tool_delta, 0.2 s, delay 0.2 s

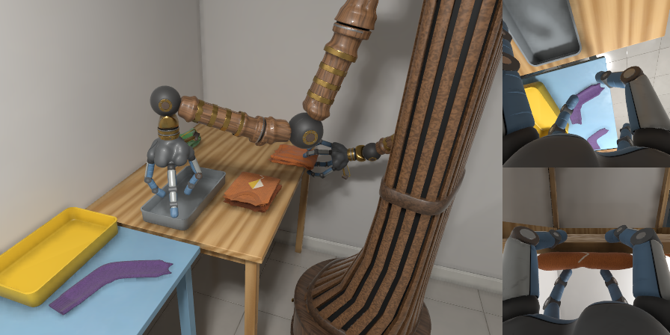R 295 775 1546, -90 31 32, -44 -67 -59, 100, tips 0 -61 179, 60 0 179, 0 59 179, -59 0 179. L -223 587 948, 1 100 0, 98 0 19, 54, tips 0 37 179, 146 0 157, 0 -37 178, -142 0 161. Base. Camera 1580, 1 47 88, 100 -2 0

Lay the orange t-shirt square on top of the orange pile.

R496503496500500500484t500509500i491500499m500491499r509500499 L500500500500500500501t500500500i500500500m500500500r496500496 B500500500
